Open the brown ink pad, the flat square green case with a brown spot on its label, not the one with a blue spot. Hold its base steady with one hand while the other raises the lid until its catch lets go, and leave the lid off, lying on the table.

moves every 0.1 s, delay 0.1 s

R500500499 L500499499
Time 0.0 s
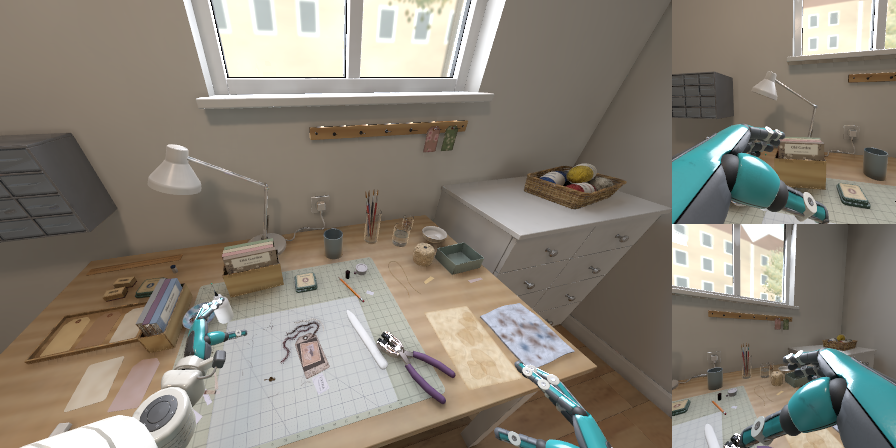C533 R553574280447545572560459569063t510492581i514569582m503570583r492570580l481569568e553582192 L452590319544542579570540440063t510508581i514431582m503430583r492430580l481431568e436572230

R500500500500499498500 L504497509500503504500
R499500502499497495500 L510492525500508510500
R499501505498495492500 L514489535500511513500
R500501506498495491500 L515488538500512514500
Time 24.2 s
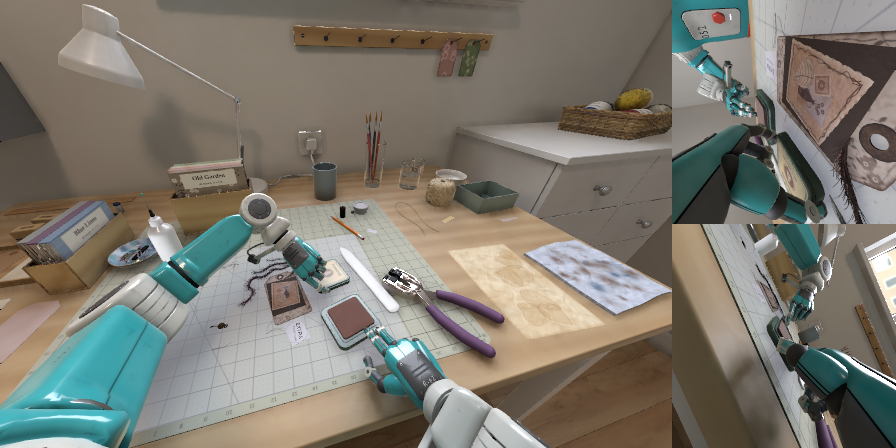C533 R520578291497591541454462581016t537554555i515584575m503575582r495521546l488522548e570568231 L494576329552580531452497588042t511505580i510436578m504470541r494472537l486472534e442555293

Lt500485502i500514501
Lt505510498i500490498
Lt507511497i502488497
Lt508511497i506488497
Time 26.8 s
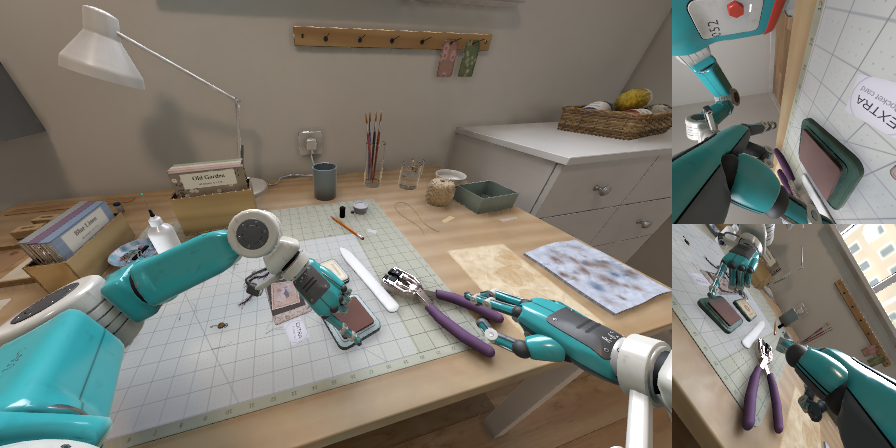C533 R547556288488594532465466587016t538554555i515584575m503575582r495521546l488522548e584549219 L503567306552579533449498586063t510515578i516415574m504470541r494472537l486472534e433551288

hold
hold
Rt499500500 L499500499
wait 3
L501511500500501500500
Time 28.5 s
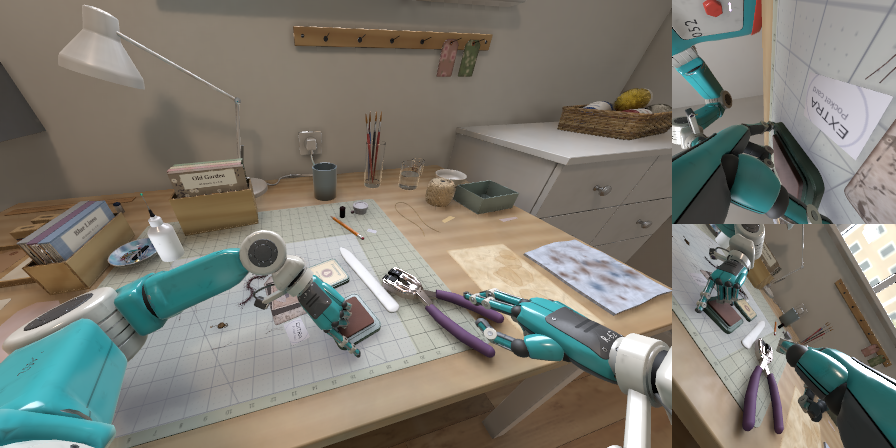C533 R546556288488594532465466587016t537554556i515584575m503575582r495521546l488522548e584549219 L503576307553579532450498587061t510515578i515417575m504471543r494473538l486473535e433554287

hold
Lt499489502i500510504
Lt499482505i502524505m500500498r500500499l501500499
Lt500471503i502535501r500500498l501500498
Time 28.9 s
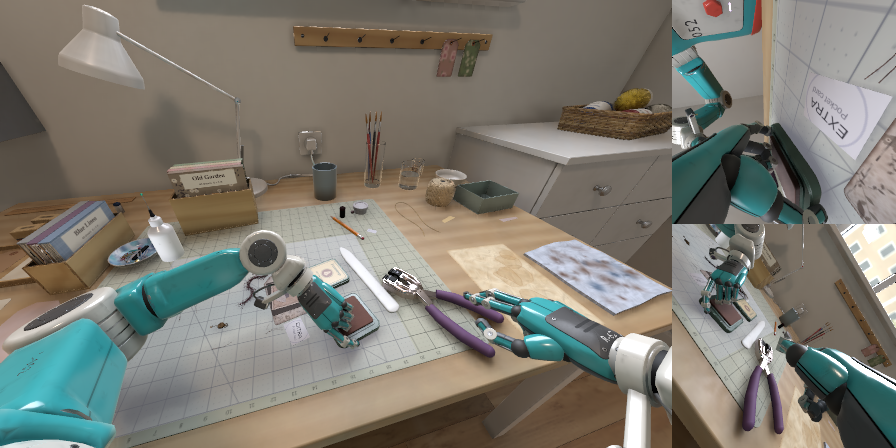C533 R546556288488594532465466587016t538554555i515584575m503575582r495521546l488522548e584549219 L503576307553579532450498587049t511508577i510427576m504471549r494474544l486474539e433554287

L499496499t501465500i502535498m500500498
L498478502t502464499m500500498r500500498l500500498
L496461506501499500500t502464499m500500498r500500498
Rt499500500 L493468512501493500500m500500498l500500498
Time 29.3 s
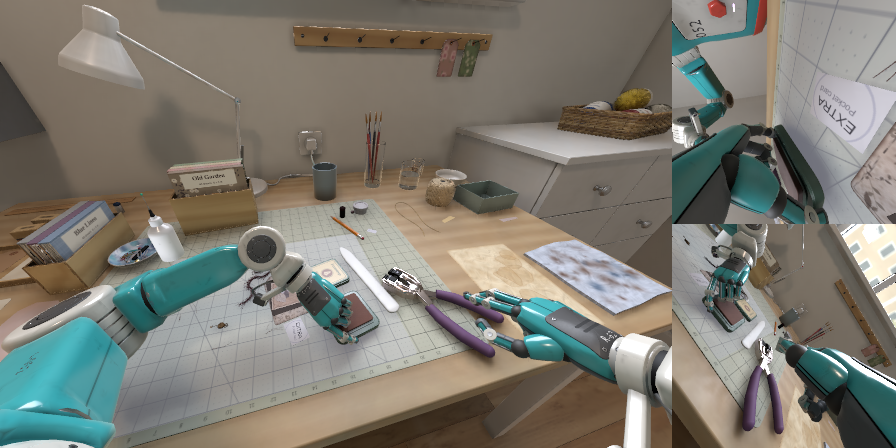C533 R546556288488594532465466587016t538554555i515584575m503575582r495521546l488522548e584549219 L503572308553579532450498587048t510509579i511430579m504471547r494474542l486474537e433553288

L489484519500487500500m500500498r500500498
L486495526500483500500
L483499531500481500500
L482501534500481500500m500500498r500499499l500499499
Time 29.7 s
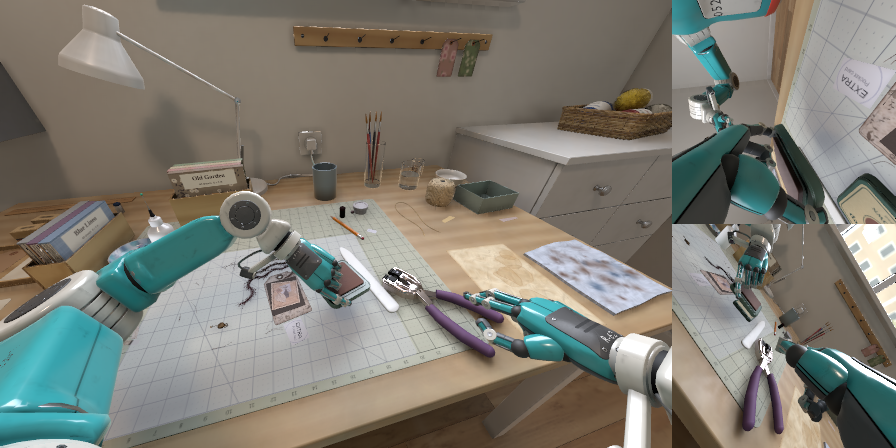C533 R546556288488594532465466587016t537554555i515584575m503575582r495521546l488522548e584549219 L500564314548579539440497580048t510508579i511429579m504471544r494474540l486474535e432549289

L482501534500481500500e500497501
L483500533501481500500e502497503
L483500533501481500500
L483500534501481500500t502468498m500499499r500499499l500499499
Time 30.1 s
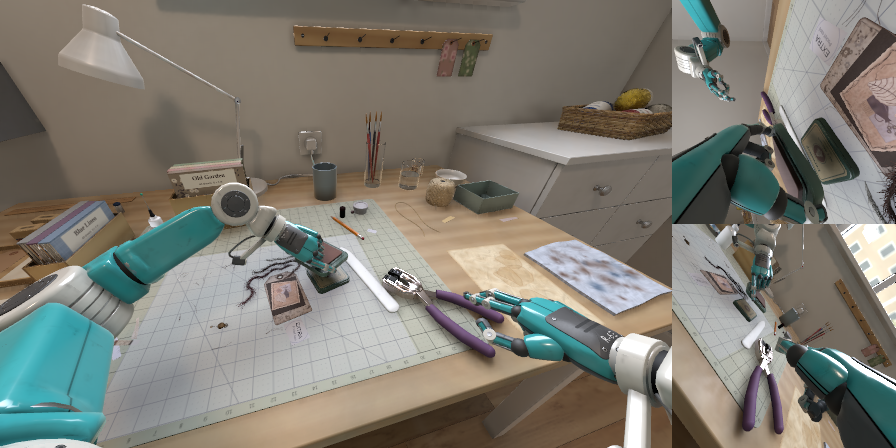C533 R547556288488594532465466587016t537554555i515584575m503575582r495521546l488522548e584549219 L491564332533579552418497557047t510506580i511427578m504471542r494473538l486473534e431547288

Rt500500501 L483500534500481500500
L483500533500481500500
L483500533500481500500i501538498r499499499
L483500533501481500500
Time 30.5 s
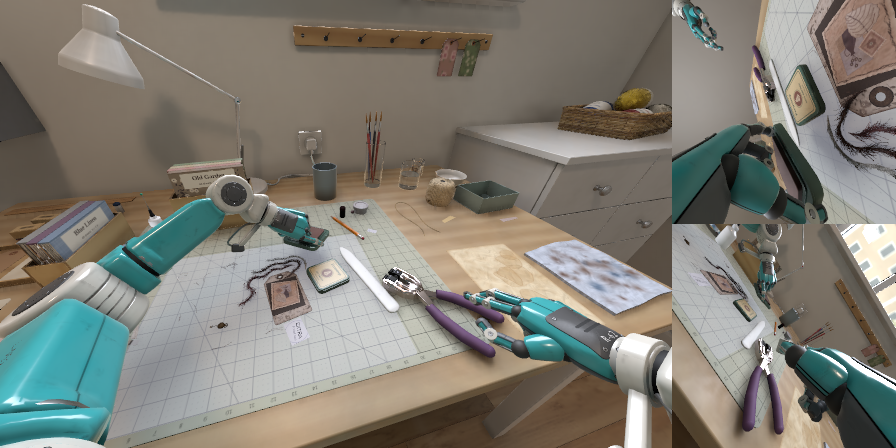C533 R546556288488594532465466587016t537554556i515584575m503575582r495521546l488522548e584549219 L485565345520579558406498535048t510507580i511428578m504470541r494472538l486472533e434548291

L483500533501481500500
Rt501500499 L483500534500481500500
L484500534500481500500
L485500531501481501500
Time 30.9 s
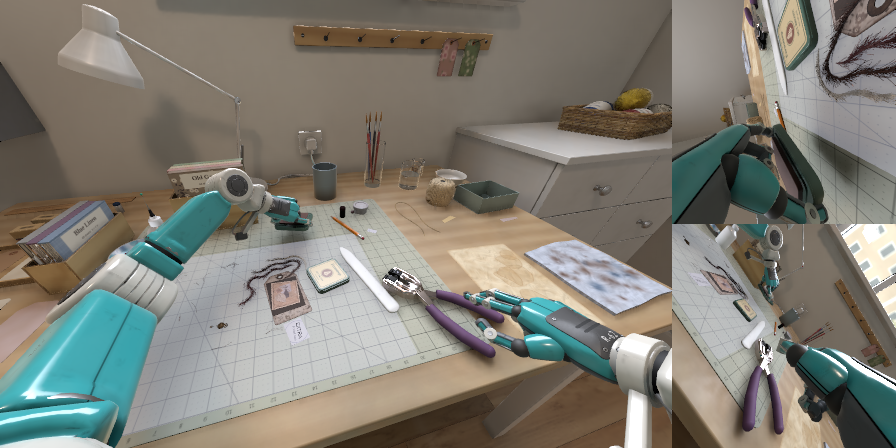C533 R546556288488594532465466587015t537554556i515584575m503575582r495521546l488522548e584549219 L476565362501579562400498504048t511507580i510428578m504470541r493472537l486472533e441548295

L487502527501482501500
L490513520500488500500t500468498i502536498
L493524513500494500500
L496523505
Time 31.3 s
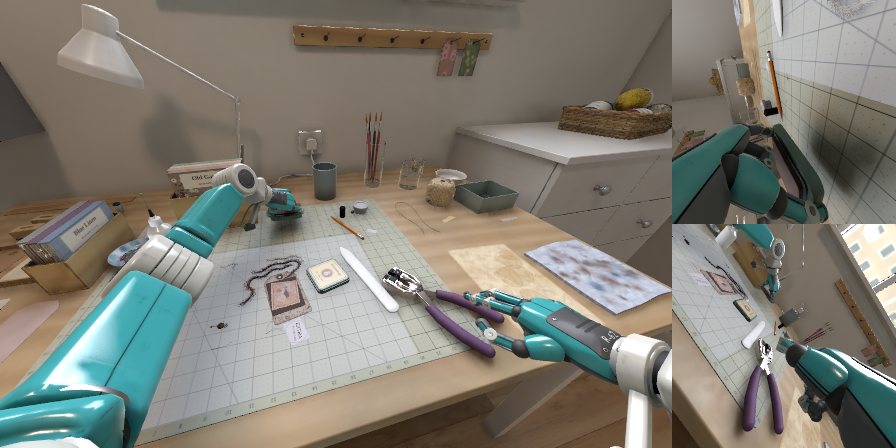C533 R546556288488594532465466587015t538554555i515584575m503575582r495521546l488522548e584549219 L470568375486579560402498480048t511507580i510428578m504470541r493472537l486472533e451545300

L499515499
L500507497
hold
Li503539498
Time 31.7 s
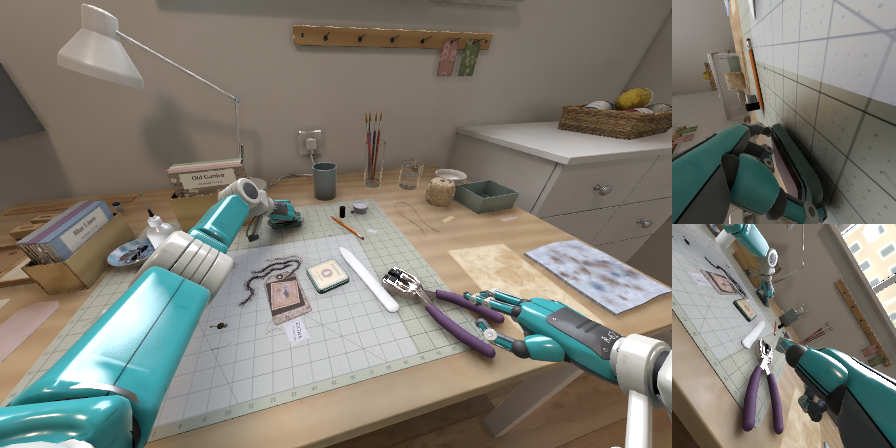C533 R546556288488594532465466587016t538554555i515584575m503575582r495521546l488522548e584549219 L468575377485579560402497479048t510507580i510427577m504470541r493472537l486472533e456545302

hold
hold
Rt499500500
Lt505505500i499513502
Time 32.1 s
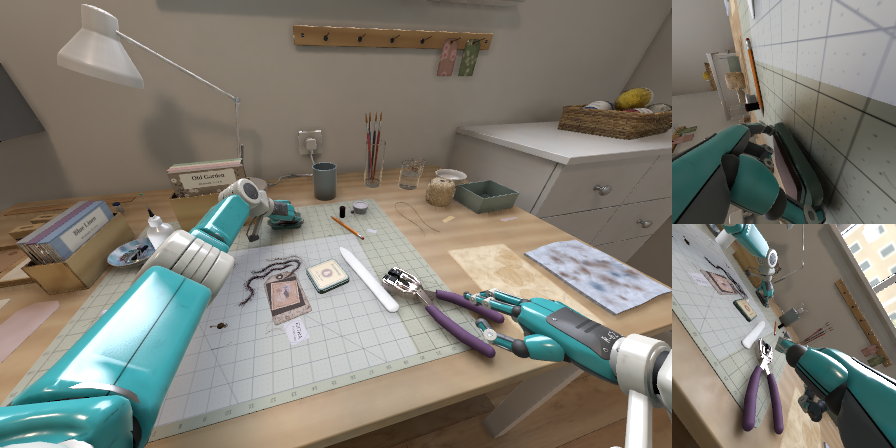C533 R546556288488594532465466587016t538554555i515584575m503575582r495521546l488522548e584549219 L469576377485579560402497479048t509507579i513428578m504470541r493472537l486472533e456545302

Lt510510498i501492496
Lt511508498i503488495
Lt507504498i505488495
Rt500499501 Lt497504498i503490495
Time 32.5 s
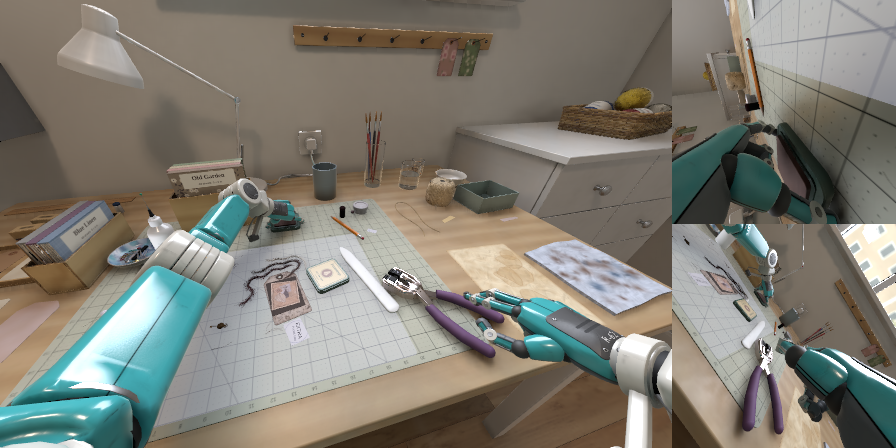C533 R546556288488594532465466587015t537554555i515584575m503575582r495521546l488522548e584549219 L468575377485579560402497479059t517515578i514423576m504470541r493472537l486472533e456545302

Lt492501499i500495497
Lt492498501i499497499
hold
Rt500501500 Lt498497502
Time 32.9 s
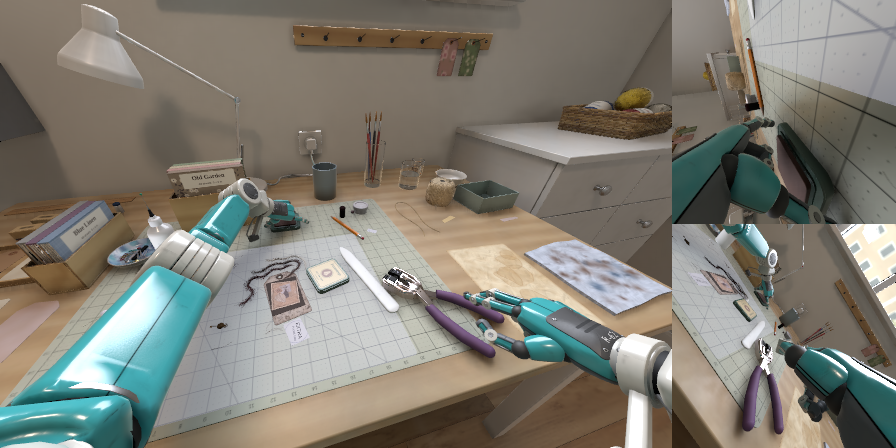C533 R546556288488594532465466587016t537553556i515584575m503575582r495521546l488522548e584549219 L468575377485579560402497479063t512517577i516413571m504470541r493472537l486472533e456545302

Rt500501499 Li500499500
hold
Rt501500499
hold
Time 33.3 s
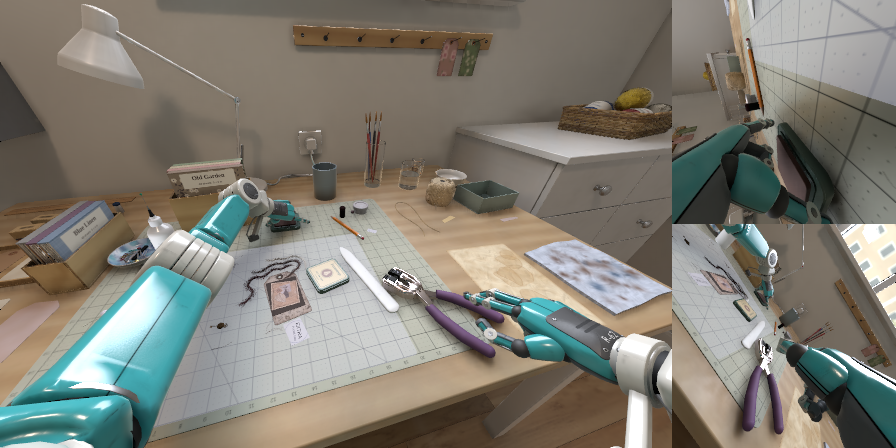C533 R546556288488594532465466587016t537554556i515584575m503575582r495521546l488522548e584549219 L468575377485579560402497479063t510514579i516412571m504470541r493472537l486472533e456545302

hold
L501488495
L502476493
L502467486498500500500
L503463478495501499500
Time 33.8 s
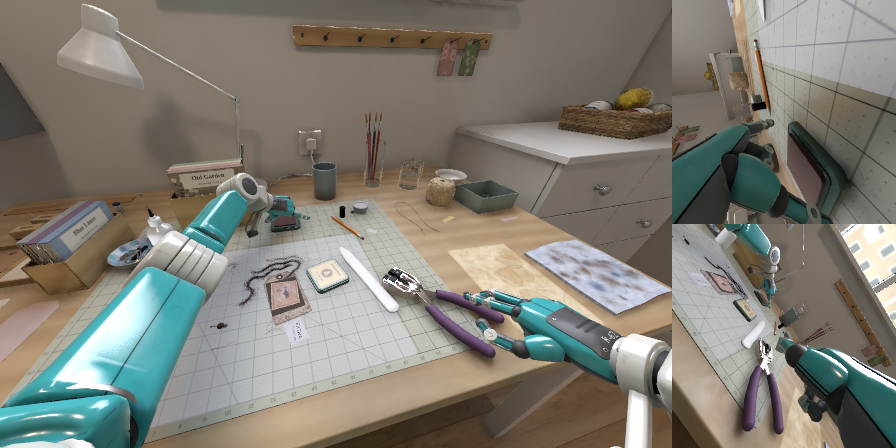C533 R546556288488594532465466587016t538554555i515584575m503575582r495521546l488522548e584549219 L469571376485579560402497479063t510514579i516412571m504470541r493472537l486472533e453545301

Rt499500501 L505464468492502498500
L506468460489503498500
L507471457488504498500
L506474460489504498500e486491494
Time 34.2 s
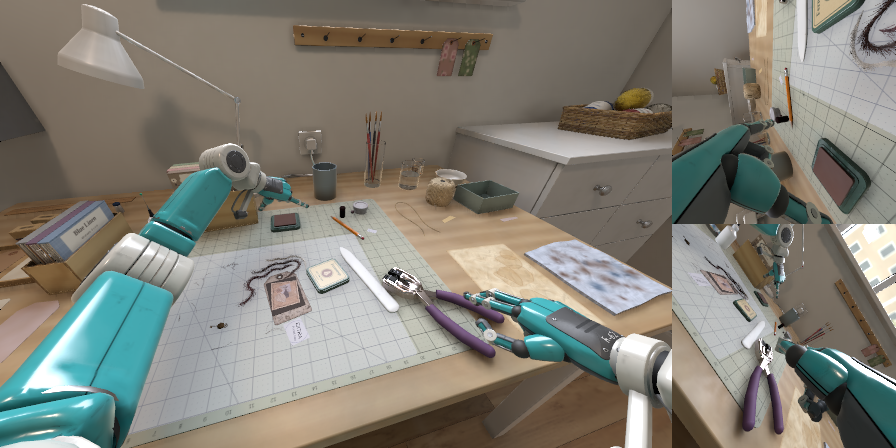C533 R546556288488594532465466587016t537554556i515584575m503575582r495521546l488522548e584549219 L471556364488585551402497481063t510514579i516412571m504470541r493472537l486472533e444543298

L504484474493502498500
L502494489
L501498497
hold
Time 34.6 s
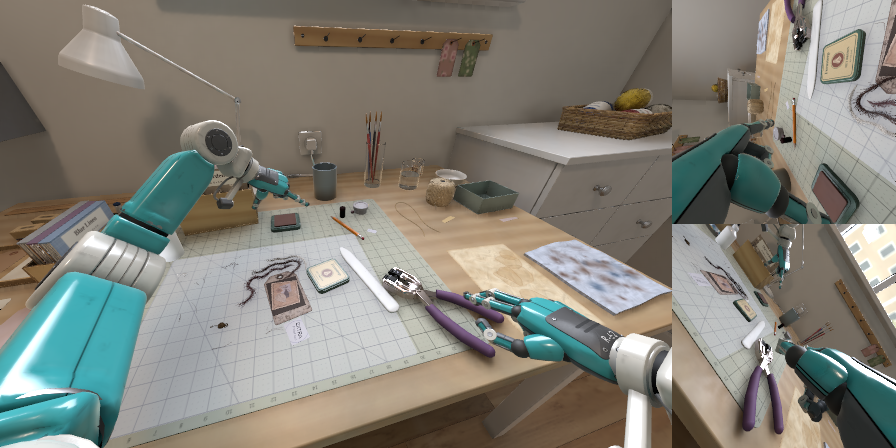C533 R546556288488594532465466587016t537554556i515584575m503575582r495521546l488522548e584549219 L472550353491590542401497485063t510514579i516412571m504470541r493472537l486472533e439541296

hold
hold
hold
hold
